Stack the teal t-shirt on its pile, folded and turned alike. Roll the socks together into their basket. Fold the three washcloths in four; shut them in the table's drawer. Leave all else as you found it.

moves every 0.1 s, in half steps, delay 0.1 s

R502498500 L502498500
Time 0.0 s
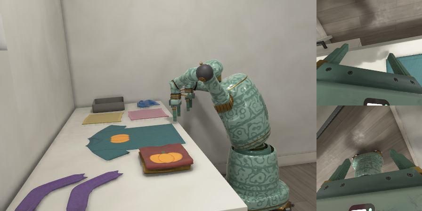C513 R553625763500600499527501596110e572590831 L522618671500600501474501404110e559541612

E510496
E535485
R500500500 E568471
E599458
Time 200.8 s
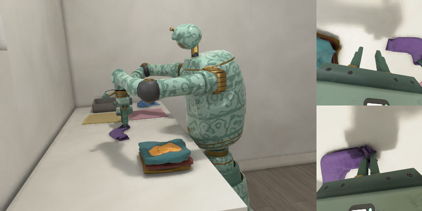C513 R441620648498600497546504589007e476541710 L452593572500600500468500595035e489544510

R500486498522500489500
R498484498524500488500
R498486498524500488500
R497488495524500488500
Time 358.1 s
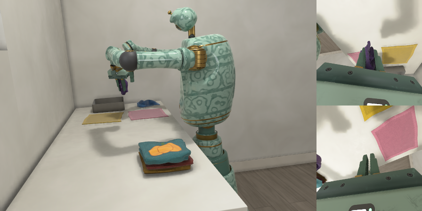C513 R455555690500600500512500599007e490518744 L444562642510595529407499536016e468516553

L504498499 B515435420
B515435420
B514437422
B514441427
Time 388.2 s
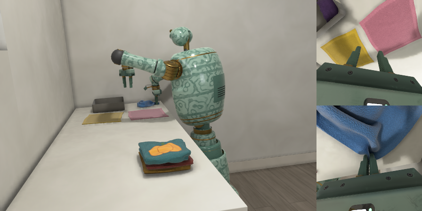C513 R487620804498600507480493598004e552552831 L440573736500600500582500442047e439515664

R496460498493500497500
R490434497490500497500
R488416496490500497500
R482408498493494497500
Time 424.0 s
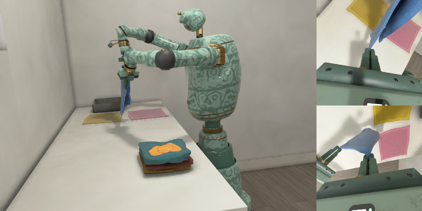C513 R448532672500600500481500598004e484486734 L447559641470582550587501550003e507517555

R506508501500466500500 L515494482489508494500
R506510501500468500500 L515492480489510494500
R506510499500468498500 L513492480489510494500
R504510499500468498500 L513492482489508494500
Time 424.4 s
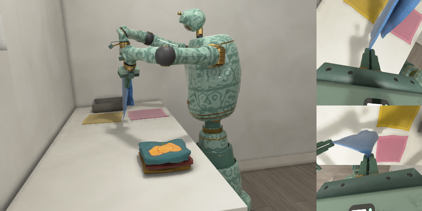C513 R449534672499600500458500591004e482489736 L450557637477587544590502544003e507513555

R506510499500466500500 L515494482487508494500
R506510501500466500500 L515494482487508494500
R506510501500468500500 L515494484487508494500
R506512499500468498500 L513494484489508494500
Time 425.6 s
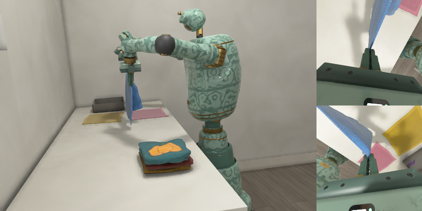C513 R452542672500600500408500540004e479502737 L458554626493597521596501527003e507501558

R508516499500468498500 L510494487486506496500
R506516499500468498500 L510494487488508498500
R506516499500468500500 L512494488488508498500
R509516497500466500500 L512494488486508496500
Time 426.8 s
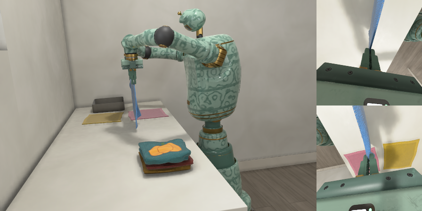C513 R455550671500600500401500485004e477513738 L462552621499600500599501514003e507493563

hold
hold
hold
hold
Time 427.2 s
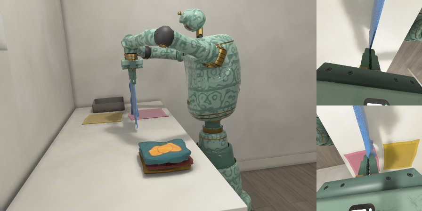C513 R455550671500600500401500485004e477513738 L462552621499600500599500514003e507493563

hold
hold
hold
hold
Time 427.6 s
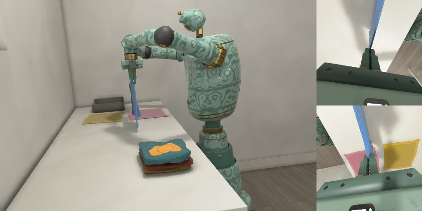C513 R455550671500600500401500485004e477513738 L462552621499600500599500514003e507493563

hold
hold
hold
hold
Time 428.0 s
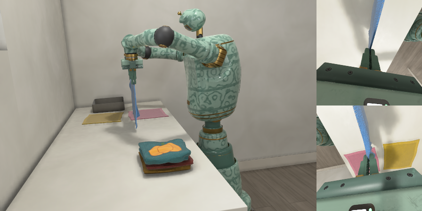C513 R455550671500600500401500485004e477513738 L462552621499600500599500514003e507493563

hold
hold
hold
hold
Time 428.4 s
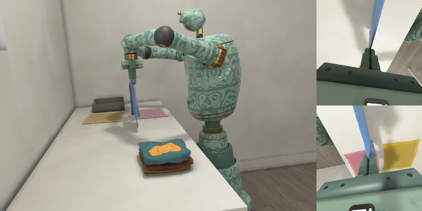C513 R455550671500600500401500485004e477513738 L462552621499600500599500514003e507493563

hold
hold
hold
hold
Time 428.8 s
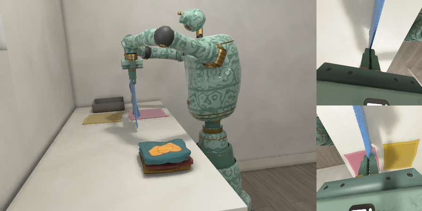C513 R455550671500600500401500485004e477513738 L462552621499600500599500514003e507493563

hold
hold
hold
R478500497502500500500 L481500495
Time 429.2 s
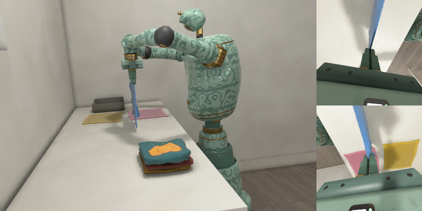C513 R455550671500600500401500485004e477513738 L462552621499600500599500514003e507493563

R455504493 L457500493
R437510488e492520462 L437504490
R431514487 L429508489
R439520487 L437512490
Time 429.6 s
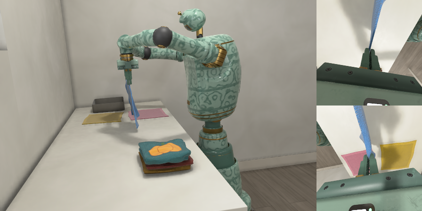C513 R447551669500600500401500485004e476515733 L455552620500600500599500515003e505494567

R455526489 L455514493
R477534494 L474524496498500500500
R492542499 L490534498
R502552500500500500500 L502546502
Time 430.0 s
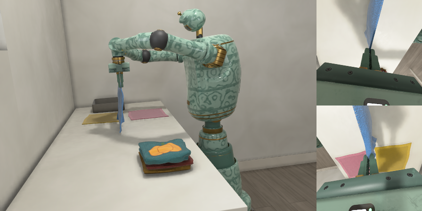C513 R437557667500600501401500485004e475520726 L444556618501600500599499515003e501497573

R510560502 L510556502
R522556503 L520556503
R532546505 L530546505
R543540509 L543540507
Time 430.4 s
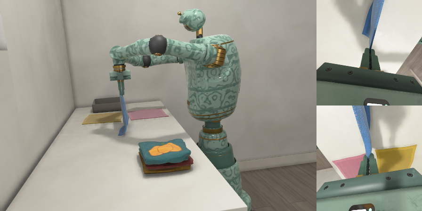C513 R439569667500600501401500485004e475528728 L446567618501600499599499515003e500503571

R553536508e509532532 L553536508
R561534509 L560534507
R563532510 L563530510
R563528510 L563526510
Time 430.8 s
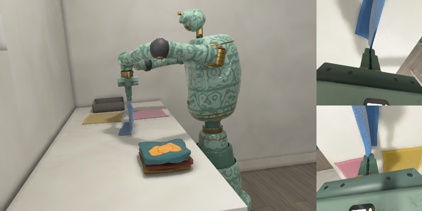C513 R449577669499600501401499486004e477534734 L456575620500600499599500515003e502506565

R561524511 L561526509
R559524509 L559526509
R557524509 L557524509
R559522509 L559522509
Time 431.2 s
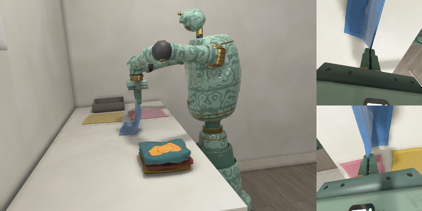C513 R462583671500600501401500486004e479537740 L469581622500600499599500515003e504509561

R559518509e511520518 L560520507
R561518509e511520518 L562518508
R561518509 L561518509
R561516511500498500500 L561516509
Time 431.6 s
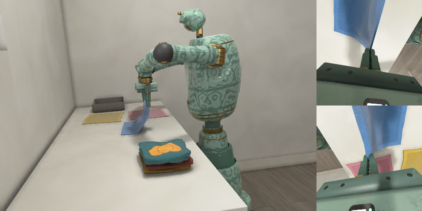C513 R474587673500600501401500486004e481541744 L482586624500600499599500515003e505511558

R559512511 L559512509502500500500
R549508508 L549508508
R536506504500500498500 L536506506
R518502503 L518504503
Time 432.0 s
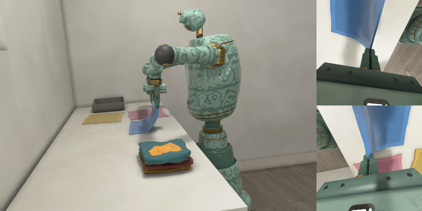C513 R486591675499600501401499485004e482542746 L494588626500600500599500515003e506513557

L506500501
L502498500
hold
hold
hold
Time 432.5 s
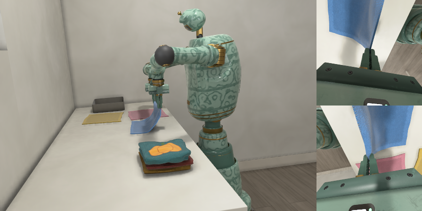C513 R488591675500600501401500486004e482542746 L496589626500600500599500515003e506514557

R502500500
hold
R494500499 L492500499498500498500
R484500498500500498500 L480500497499502496500
R474500498499502494500 L464500496501502494500
R466502497499502492500 L454502495501502494500
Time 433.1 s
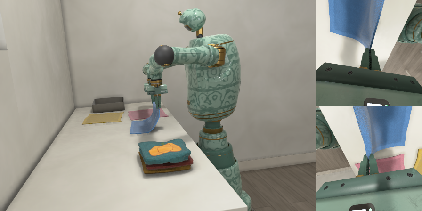C513 R486591675501600501401502486004e482542746 L493589626502600500599498514003e506514557

R462504496501502492500 L450504494501504492500
R462506496501502492500 L450504494501504492500
R462508496502502490500e500512490 L452508495502504490500
R464510498502502488500 L454512495502504488500
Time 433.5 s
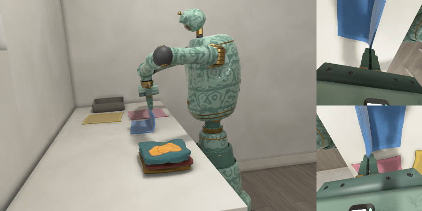C513 R478592674508600501401508488004e482542745 L482590625508600501599492512003e504514559

R466516499502504486500 L456518495502502486500
R466520497502504486500 L456522495500502486500
R468526497502504486500 L458528494500504486500
R468528497500504486500 L460530494502504486500
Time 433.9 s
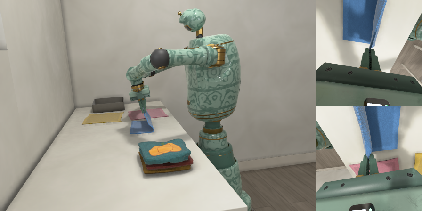C513 R470596673518598502402519491004e482545742 L473594624519598501598481509003e501517565

R468528497500504486500 L462532494502504486500
R470528497502502486500 L462532496500504486500
R472530498502502486500 L462534496500504488500
R472532498502504488500 L464538496500502488500
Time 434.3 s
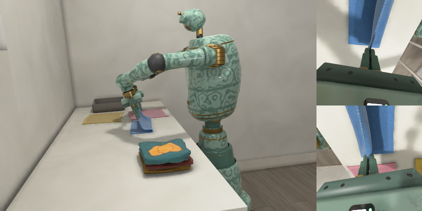C513 R463602672529596502405529493004e481548736 L464601623530595502595470506003e497522573

R474532496502504490500 L468540495500502490500
R478534497501502492500 L472540496499502492500
R482538497501502494500 L476544496499502494500
R484540498 L478546497
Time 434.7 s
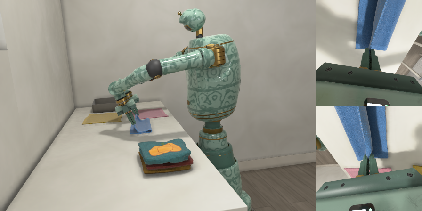C513 R458610671537593502407537495004e481551729 L458610622537593501593463504003e495530585

R488534498 L482540497
R492526499 L488530498
R496514499 L494518499
R500504502 L498506500500500502500
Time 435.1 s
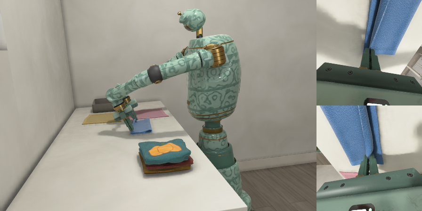C513 R456617671537593502407537496004e482554724 L455618622538592501592462504003e495537594

hold
hold
R498500500500500500510 L498500498
R496500499500500500514 L496500499500500500510
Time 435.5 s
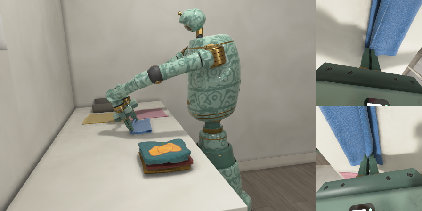C513 R455617671537593502407537496007e483554724 L454618622538593501593462504003e495538595

R494498499 L494498501
R492496499500500498511 L494496501500500500509
R490496498 L492496501
R490496498500500500511 L492498499500500500508
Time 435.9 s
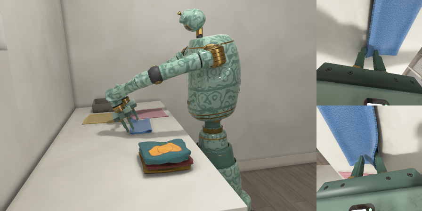C513 R454617671538593502408538496029e482554722 L453618622538593501593462504022e495539597

R488496500 L492498499
R488496500 L494496501502500502500
R484496500499500506500 L492492499501500506500
R482494497498500512500 L490488498498500510500
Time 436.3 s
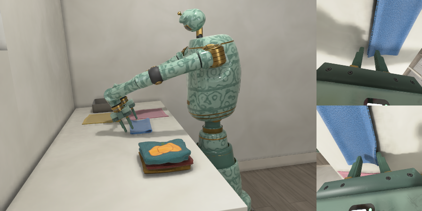C513 R451616671537593502407537496040e482553720 L451618622537593502593463504030e495539600

R480490499500500514500 L490484498498500514500
R482488499500500512500 L490478500500500514500
R488486500500502512500 L494476499500498512500
R494482501500504512500 L498476498500496512500
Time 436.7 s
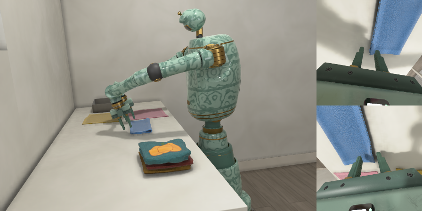C513 R447614671529596501404529496040e481552721 L449614621528596501596472504030e494535593

R497478504500506512500 L501474496498496512500
R499474504500506512500 L503472496498494512500
R499468504500506512500 L505470495498494512500
R499466504500504510500 L509470491498494510500
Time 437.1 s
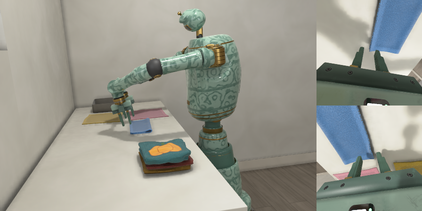C513 R446609671520598501402520500040e481550726 L449609621519598501598481509030e495529584

R502470502501504508500 L507474491499496508500
R502478502 L507482495499498506500
R502488502500502502500 L504490499
hold
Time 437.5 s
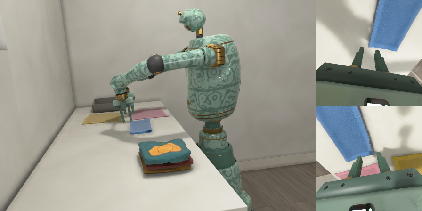C513 R446604672515599501401515503040e480547730 L450604619514599500598487511030e496524577

hold
hold
B501497497
B505489487
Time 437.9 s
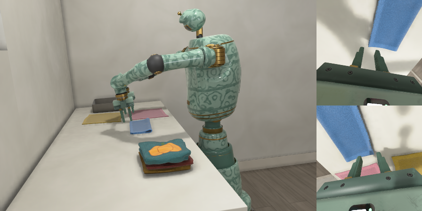C513 R446604672514599500401514503040e480547731 L450604619514599500598486511030e496524577

B510478474
L497500506500500500500 B513469462
B516462454
L502498502 B517459451
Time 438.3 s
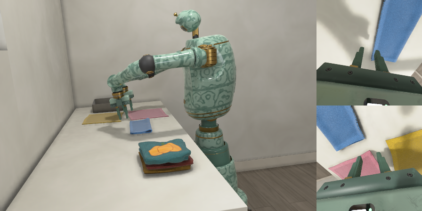C513 R442604693515599499402515511040e480547745 L441604639514599500599486503030e486524590

B516460453
B514466460
B511474469
B506486483
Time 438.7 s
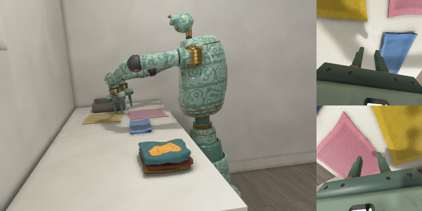C513 R438604726514599497404515524040e484547773 L431604673514599497599486490030e468524619

hold
hold
hold
hold
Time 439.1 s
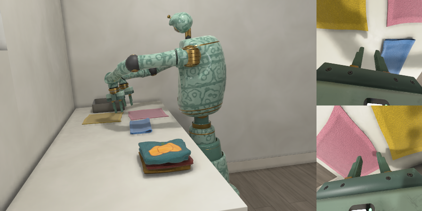C513 R438603729514599497404514526040e485547779 L430604676513599498598486488030e465524625

hold
hold
hold
hold
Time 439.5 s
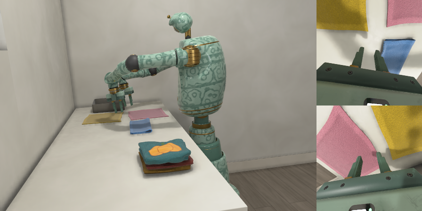C513 R438604729514599497404514526040e485547779 L430604677513599498598486488030e465524625

hold
R500500504500498500500 L506500500498492502500
R501500508500496500500 L512500501498482502500
R501500512500494502500 L518500501496474504500
